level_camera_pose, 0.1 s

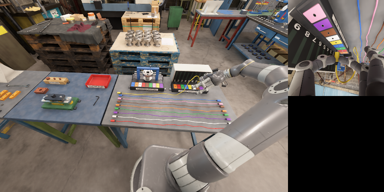R 442 549 593, -56 73 38, -51 5 -86, 7, tips 0 -13 158, 30 95 176, 0 17 161, -30 95 176. Base. Camera 677, 0 77 63, 100 0 0
R610637398444573538449505414007t500500500i500500500m500500500r500500500 B500500500

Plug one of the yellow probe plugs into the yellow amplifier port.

R606640401436563544445503417000t500523483m500464472
